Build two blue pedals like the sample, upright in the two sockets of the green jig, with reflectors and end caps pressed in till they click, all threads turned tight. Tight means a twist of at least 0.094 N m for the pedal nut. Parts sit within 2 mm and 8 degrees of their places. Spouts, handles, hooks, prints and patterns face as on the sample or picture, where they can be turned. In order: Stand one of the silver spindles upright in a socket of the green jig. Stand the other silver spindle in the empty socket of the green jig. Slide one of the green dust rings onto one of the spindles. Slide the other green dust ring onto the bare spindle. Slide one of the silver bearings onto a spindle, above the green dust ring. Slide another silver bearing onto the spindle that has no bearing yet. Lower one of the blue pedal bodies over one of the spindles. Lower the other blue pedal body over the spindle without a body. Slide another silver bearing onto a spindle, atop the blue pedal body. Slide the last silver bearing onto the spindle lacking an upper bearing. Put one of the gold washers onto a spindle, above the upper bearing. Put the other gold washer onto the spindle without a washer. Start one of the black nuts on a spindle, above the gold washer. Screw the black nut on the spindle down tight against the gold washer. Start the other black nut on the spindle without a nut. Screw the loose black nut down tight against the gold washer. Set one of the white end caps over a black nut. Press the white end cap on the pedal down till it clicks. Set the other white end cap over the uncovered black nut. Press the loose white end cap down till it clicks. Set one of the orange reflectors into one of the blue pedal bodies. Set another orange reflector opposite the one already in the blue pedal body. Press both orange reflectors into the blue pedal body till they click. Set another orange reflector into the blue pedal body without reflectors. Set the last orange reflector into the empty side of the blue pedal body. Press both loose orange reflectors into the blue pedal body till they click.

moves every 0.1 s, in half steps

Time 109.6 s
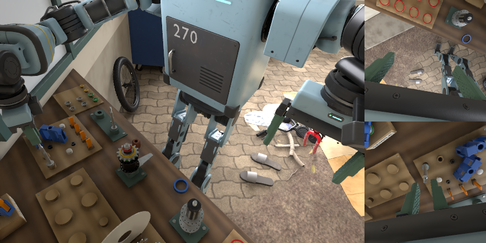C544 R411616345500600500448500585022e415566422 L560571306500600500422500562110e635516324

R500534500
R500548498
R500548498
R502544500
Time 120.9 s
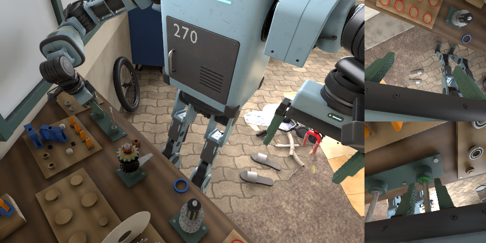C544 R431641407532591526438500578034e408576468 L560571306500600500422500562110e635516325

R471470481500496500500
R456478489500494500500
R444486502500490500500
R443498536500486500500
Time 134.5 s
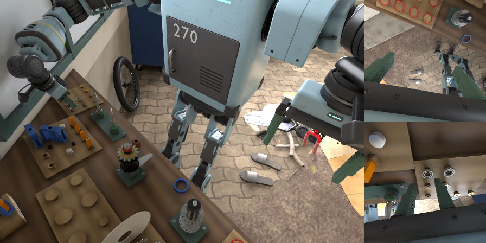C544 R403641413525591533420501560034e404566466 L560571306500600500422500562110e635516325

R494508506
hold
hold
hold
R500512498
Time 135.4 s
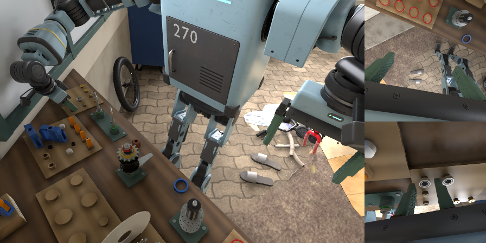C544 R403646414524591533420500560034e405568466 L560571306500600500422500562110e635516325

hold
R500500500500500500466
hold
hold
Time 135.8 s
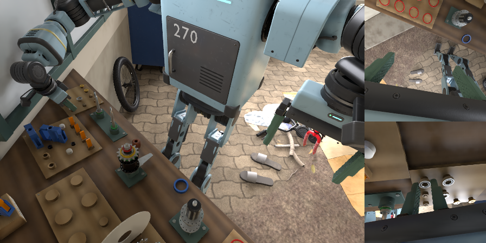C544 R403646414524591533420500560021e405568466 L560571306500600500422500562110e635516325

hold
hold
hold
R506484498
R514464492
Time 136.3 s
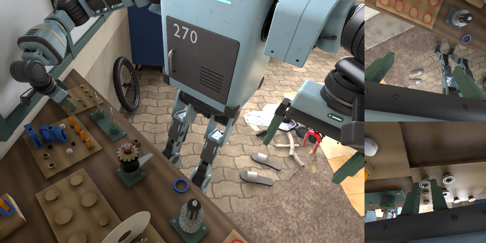C544 R403644413524591533420500560020e405568466 L560571306500600500422500562110e635516325

R537450481e492480500
R559444472e494480490
R575442464
R579440459
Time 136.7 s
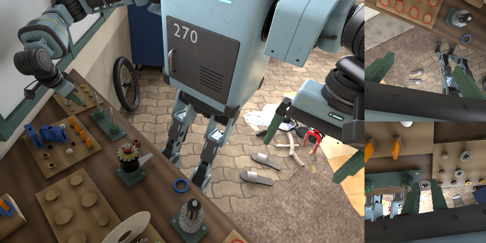C544 R414633407524592532420500560020e404564464 L560571306500600500422500562110e635516325

R583448461
R583448457
R583450457
R585454457
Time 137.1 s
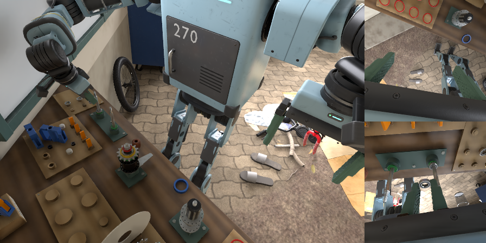C544 R434621397524591533420500560020e404564455 L560571306500600500422500562110e635515325

R585460457
R583468461e512498438
R563486470
R541504479
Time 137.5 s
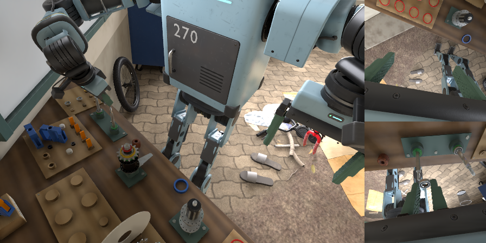C544 R449616389524591533420500560020e406565443 L560571306500600500422500562110e635516325

R518508491
hold
hold
hold
hold
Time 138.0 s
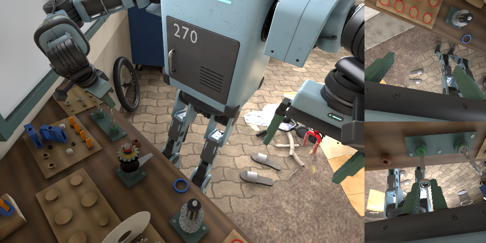C544 R451617388525591533420500560020e407566441 L560571306500600500422500562110e635516325

R500510500
R500522500
R500532500
R500538500
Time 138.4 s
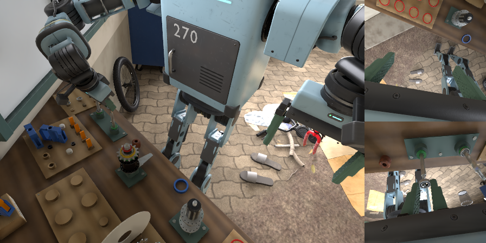C544 R451620388525591533420500560020e408567441 L560571306500600500422500562110e635516325

R500548500
R500560500
R500566498
R500568498
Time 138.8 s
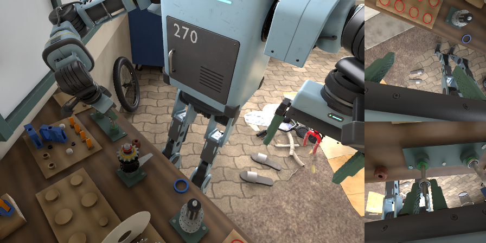C544 R451631388525591533420500560020e410573441 L560571306500600500422500562110e635516325

R500556500
R500540500498500500514
R500520500
hold
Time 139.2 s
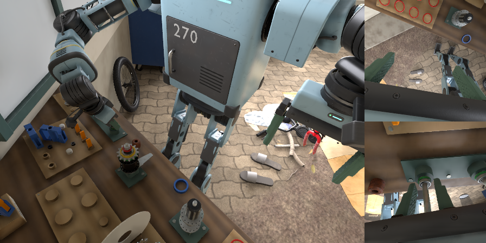C544 R451642388525591533420500559032e412577441 L560571306500600500422500562110e635516325

hold
R500500500
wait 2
R492472490
R483444479500498502500
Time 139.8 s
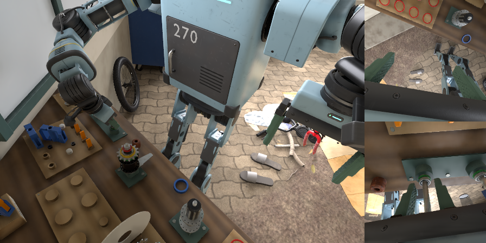C544 R449638387524592532420501559034e411576441 L560571306500600500422500562110e635516325

R463428469492490506500
R445432466486480510537e482450491
R419450467482474511500
R399470469478470511500
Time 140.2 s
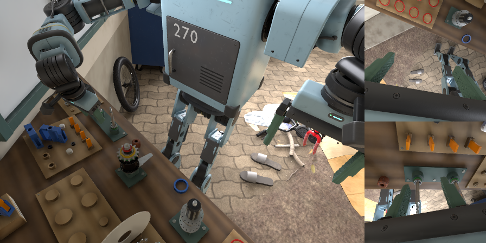C544 R438626381515595526413500549057e408566440 L560571306500600500422500562110e635516325

R391490473478470511500
R387502472476470509500
R389514476476470507500
R393522481476472507500
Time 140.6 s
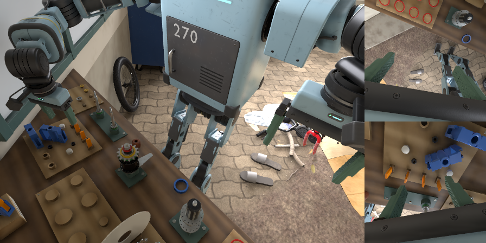C544 R411627375503599509403501525071e405563445 L560571306500600500422500562110e635516325

R418528485480476505500
R444528490484482505500
R474518493490490504500
R492506498
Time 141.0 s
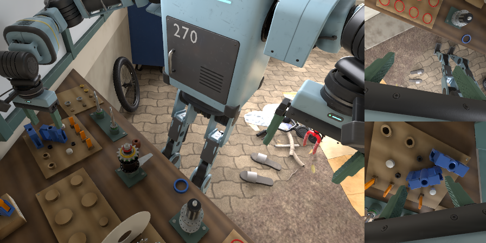C544 R401631374500600500401500515071e405564449 L560571306500600500422500562110e635516325

hold
hold
hold
R502512500
R504524502
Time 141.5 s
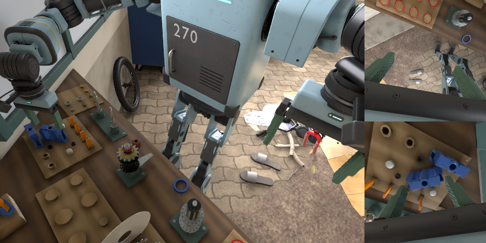C544 R401633374500600500401500515071e405564449 L560571306500600500422500562110e635516325

R504526502
R500518500500502500500e500500496
R500512498
R500506500
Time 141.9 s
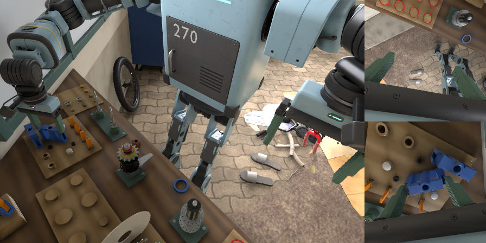C544 R402637374500600500401500515071e405565449 L560571306500600500422500562110e635516325

R500502500
hold
R500500500500500500460
R500500500500500500460
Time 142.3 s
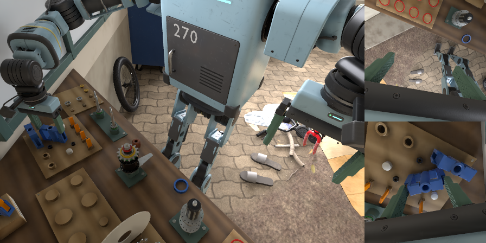C544 R402637374500600500401500515061e405565449 L560571306500600500422500562110e635516325

R500500500500500500460
R500500500500500500490
R500500500500500500490
R500500500500500500490
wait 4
R504470506500506500500
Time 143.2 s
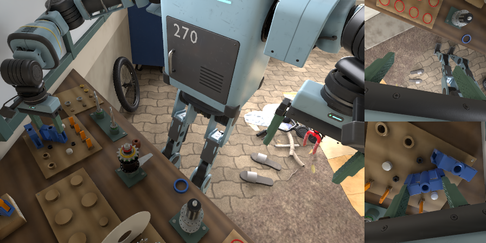C544 R402637374500600500401500516060e405566449 L560571306500600500422500562110e635516325

R512440514500512500500
R525420531500518500500
R540420549500524498500
R550422560500526498500
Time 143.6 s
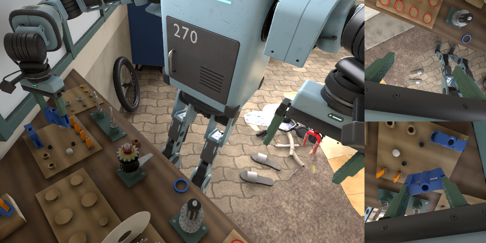C544 R408620381500600499405500531060e403560457 L560571306500600500422500562110e635516325

R556430568502526500500
R560438572502526500500
R564446576500526498500e496472558
R566456578500526498500e498472558
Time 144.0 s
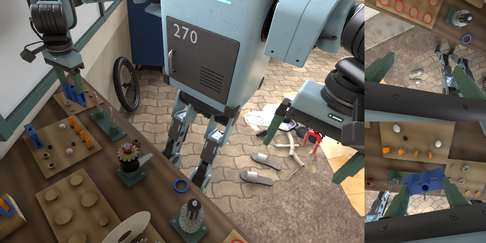C544 R420608394500600499411500546060e401554469 L560571306500600500422500562110e635516325

R564468576502524498500
R550488560502520500500
R533508539500514500500
R515510519500508498500
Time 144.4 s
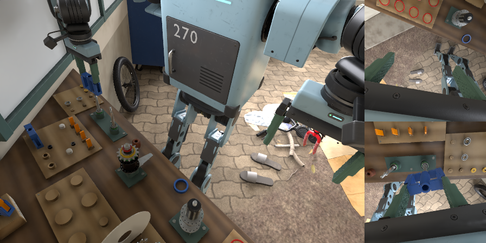C544 R431605407499600499419500559060e402552478 L560571306500600500422500562110e635516325

R504504506
hold
hold
hold
R502510500
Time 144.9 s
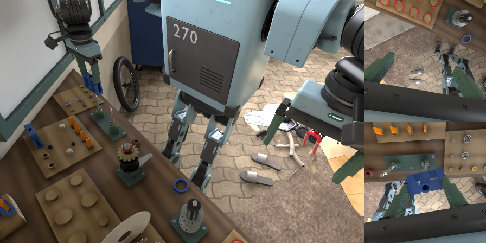C544 R431605408500600500420500560060e402552479 L560571306500600500422500562110e635516324

R502522498
R500530498
R500536500
R500546500
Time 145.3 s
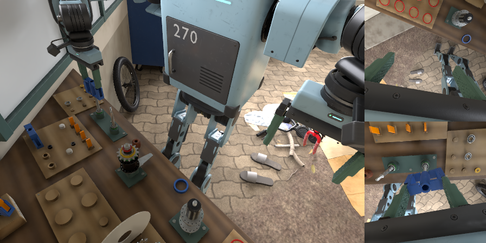C544 R432612407500600500420500560060e403555479 L560571306500600500422500562110e635516324

R500554500
R500562500
R500562500
R500552500
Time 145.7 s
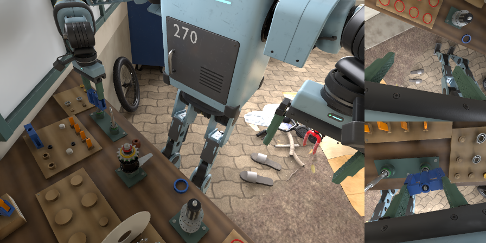C544 R432624407500600500420500560060e404560479 L560571306500600500422500562110e635516324

R500538500500500500511
R500518500
R500506500
hold
